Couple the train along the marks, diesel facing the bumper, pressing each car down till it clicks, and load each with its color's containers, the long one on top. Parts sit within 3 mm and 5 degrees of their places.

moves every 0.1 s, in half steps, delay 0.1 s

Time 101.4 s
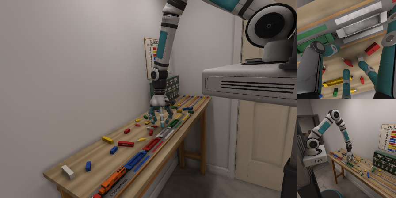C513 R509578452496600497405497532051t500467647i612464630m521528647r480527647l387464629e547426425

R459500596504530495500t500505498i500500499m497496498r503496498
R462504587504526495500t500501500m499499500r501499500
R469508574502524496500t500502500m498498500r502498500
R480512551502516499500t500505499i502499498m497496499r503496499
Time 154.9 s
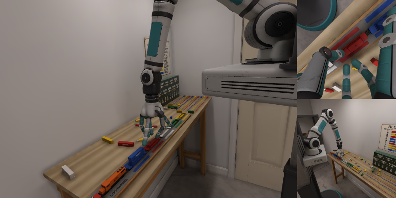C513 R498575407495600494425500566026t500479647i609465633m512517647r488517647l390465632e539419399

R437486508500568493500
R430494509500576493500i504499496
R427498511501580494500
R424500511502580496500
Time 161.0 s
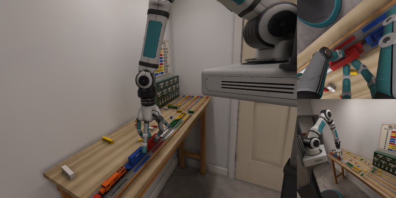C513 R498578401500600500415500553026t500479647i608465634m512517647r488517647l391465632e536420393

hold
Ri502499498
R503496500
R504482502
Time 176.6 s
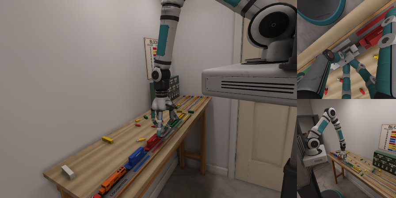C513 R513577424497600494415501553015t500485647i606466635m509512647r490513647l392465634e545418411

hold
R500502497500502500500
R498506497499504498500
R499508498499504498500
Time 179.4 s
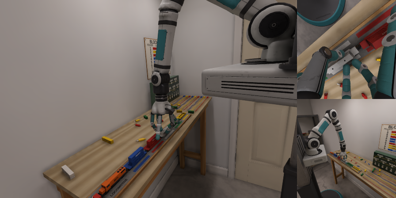C513 R513581423497600494417501556026t500480647i612464630m513516647r488517647l391465633e542421412

R462458475501482502500t500499500
R429464453504466502500
R404476439504454502500
R394484436503450500500
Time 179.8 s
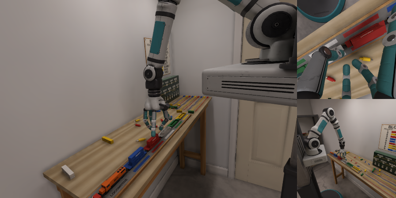C513 R502573417498600495409500540027t500479647i613463629m513517647r488517647l391465633e543417405

R393490434501450502500
R395494433501450502500
R395496433502450503500
R392496432502450503500
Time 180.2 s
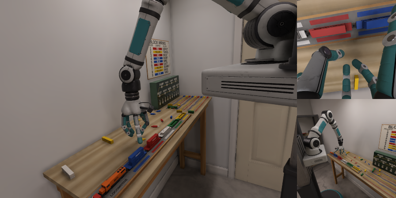C513 R479572403499600496400499504027t500479647i613463629m513517647r488517647l391465633e535422395

R392498432501450502500
R392500432503450500500
R393500434504450502500
R393502434502452503500
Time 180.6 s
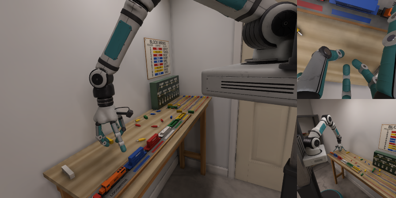C513 R455572388500600498406500467027t500479647i613463629m513517647r488517647l391465633e526432386

R395504433501452502500
R396508434501450502500
R408514441501454502500
R419520450501462502500
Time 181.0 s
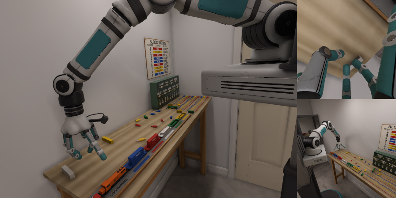C513 R432574374500600500423500436027t500479647i613463629m513517647r488517647l391465633e517449378

R445526465501474502500
R472528481501486502500
R491520494
hold
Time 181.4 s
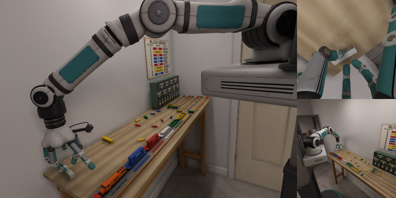C513 R422580368501600501435501424027t500479647i613463629m513517647r488517647l391465633e512467374

hold
R502496499498500501500
hold
hold
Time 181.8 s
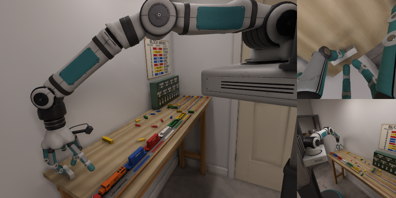C513 R422581368500600500435500424027t500479647i613463629m513517647r488517647l391465633e512469374

R503508500
R506516501500502500500
R506520501
R503518500t500502500m499498500r501498500l496498496
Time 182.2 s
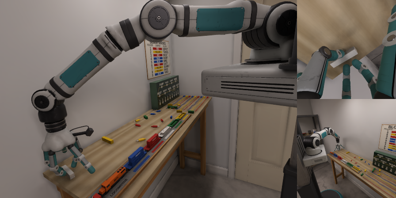C513 R422583368501600500435500424027t500479647i613463629m513517647r488517647l391465633e512470374

R503512500t500505500m497495500r503496500
R504504499t500505500r503496500
R504500499t500505500m496495500r503496500
Rt500505500m496495500r503495500
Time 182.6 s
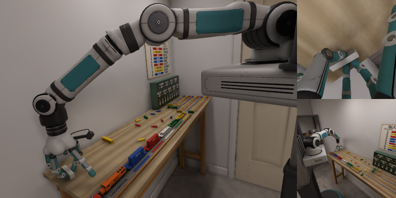C513 R422586368501600500435500424018t500483647i613463629m510514647r490514647l390464632e511473374

Rt500501500m496495500r504495500
Rt500503498m498497498r502498498l498500498
Ri498501502l499500499
Ri497501503m500499498r500499498l500501500
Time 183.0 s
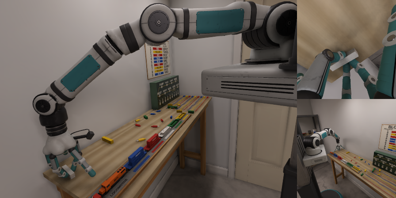C513 R422586368501600500435500424014t500483647i613463629m508511648r492512647l390464632e511473374

R503494500
R503480500
R507462503501502502500i498501501m499497498r500498499l499499499
R528448515501512502500
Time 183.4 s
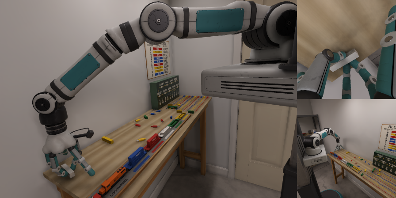C513 R422582368500600500434500425015t500484647i609465632m509512647r491513647l393466635e512469374

R555440532500522500500
R579450549500534500500i497501502m500498499
R596468559500542500500
R604482563499544498500
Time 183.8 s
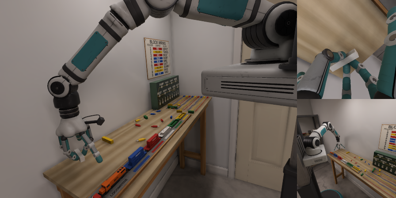C513 R434573376500600500421500438015t500484647i607465634m509512647r491512647l393465634e516452377

R604488563499544498500
R604492563502544499500
R606492562502544499500
R606494562499544498500
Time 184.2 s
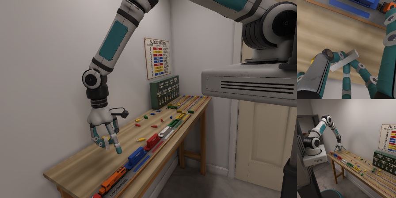C513 R459571391500600500404500471015t500484647i605466635m509512647r491512647l393465634e526431386

R606496564499544498500
R604496566502544499500
R604498563502544499500
R604498563500544500500
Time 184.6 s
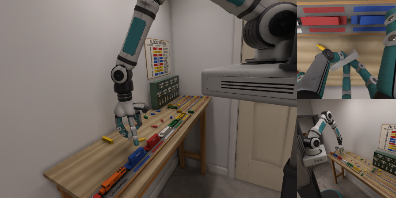C513 R481571405500600500400500504015t500484647i605466635m509512647r491512647l393465634e535422393

R604500563500544500500
R603500564500544497500
R602502562500544497500
R596506559500542500500
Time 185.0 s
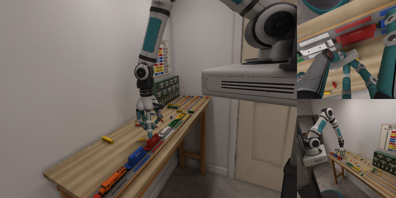C513 R500571417500600500405500532015t500484647i605466635m509512647r491512647l393465634e541417400

R585510550500538500500
R558516532502524499500
R529518516502510499500
R511514505
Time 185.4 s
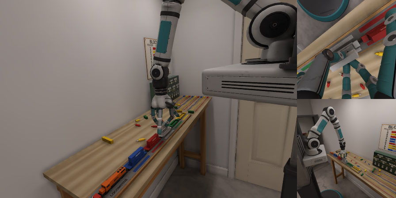C513 R515575426500600500415500553015t500484647i605466635m509512647r491512647l393465634e546416409

R504504502
hold
hold
R502500499499502496500
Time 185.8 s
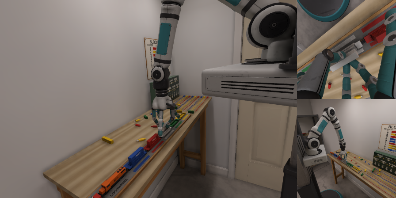C513 R515575426500600500415500553015t500484647i605466635m509512647r491512647l393465634e546417409

R497502500500504493500
R497504500501502494500
R500506500
R504506499
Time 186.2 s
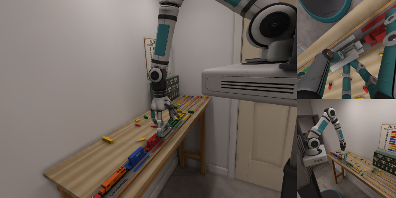C513 R514576426504600500416504554015t500484647i605466635m509512647r491512647l393465634e544418409

R504506499t500502499r499498500
Rt500501500m500499500r500499500l499500500
Rt500499500m500501500r500501500
Rm501501500
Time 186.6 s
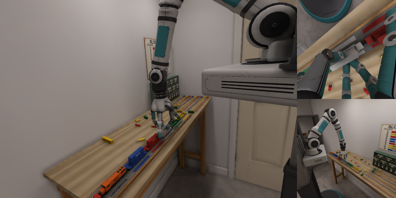C513 R515578426504600500416504554016t500484647i605466635m509513647r491513647l393465634e543419410

Rt500499500r499501500l500500501
Rt500499500m501501500r499501500l502500502
Rt500497500m502503500r498503500l501500501
Ri501500499m503503500r498503500l499500500
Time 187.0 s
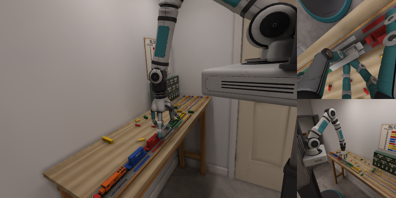C513 R515578426504600500416504554019t500482647i605466635m510514647r490514647l394465635e543419410

Ri504499497l496499497
Ri505498496r498501500l495499496
hold
Ri504498497l496499497
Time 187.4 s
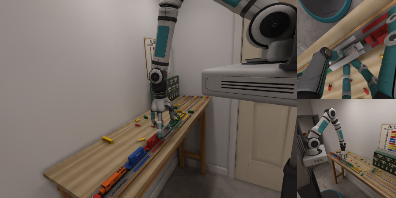C513 R515577426504600500416504554025t500480647i609465632m512516647r488516647l390464632e543419410

hold
Rl498499498
hold
R503496500
R501484502
